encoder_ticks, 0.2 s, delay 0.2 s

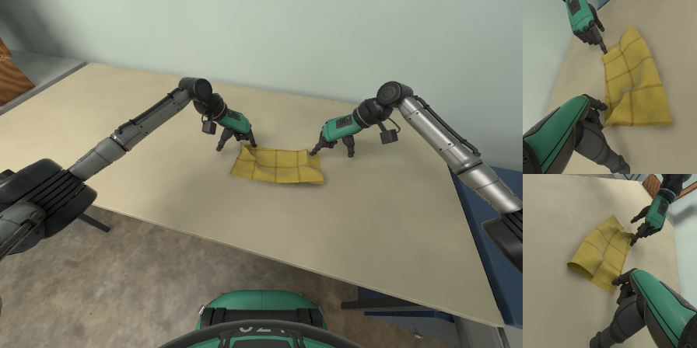R joints 52 42 -39 83 79 -79 -60, 551 -215 802, 5 -13 -99, 16 98 -12, 70, tips 15 -12 123, 15 103 124, 6 43 74, -10 40 66, -22 39 60. L joints 65 27 -57 75 73 -70 -41, 584 78 799, 3 15 -99, -26 96 14, 72, tips 15 12 123, 15 -106 124, 6 -44 74, -10 -41 65, -21 -40 59. Torso joints 214. Base. Head 0 45. Camera 148 0 1253, 58 0 -81, 0 -100 0
2640,2522,1602,2992,2941,1145,1371,70,15,-12,123,15,103,124,6,43,74,-10,40,66,-22,39,60,2792,2356,1395,2898,2876,1246,1579,72,15,12,123,15,-106,124,6,-44,74,-10,-41,65,-21,-40,59,214,0,0,2048,2049,2561

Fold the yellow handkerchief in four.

2632,2535,1609,2991,2950,1144,1357,70,15,-12,123,15,106,123,6,43,74,-10,40,66,-21,39,60,2793,2354,1392,2894,2874,1245,1579,71,15,12,124,16,-109,123,6,-44,74,-10,-41,65,-21,-40,59,214,0,0,2048,2049,2560
